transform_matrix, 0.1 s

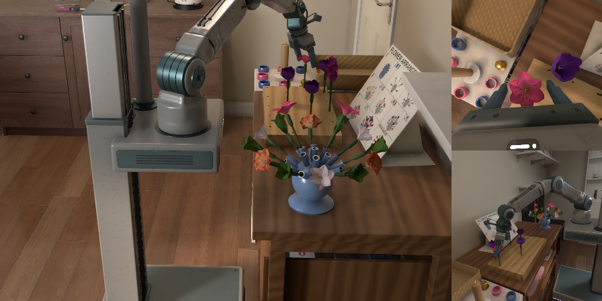R 473 622 156, 29 18 -94, 51 -86 -1, 83. Base. Camera 242 -1600 889, -3 89 -45, 100 4 0
matrix: 0.811 0.511 0.286 0.473 0.479 -0.860 0.177 0.622 0.336 -0.006 -0.942 0.156; gripper: 0.083
base: 0.000 0.000 0.000

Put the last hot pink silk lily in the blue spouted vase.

matrix: 0.810 0.511 0.287 0.473 0.479 -0.860 0.177 0.622 0.337 -0.006 -0.942 0.157; gripper: 0.043
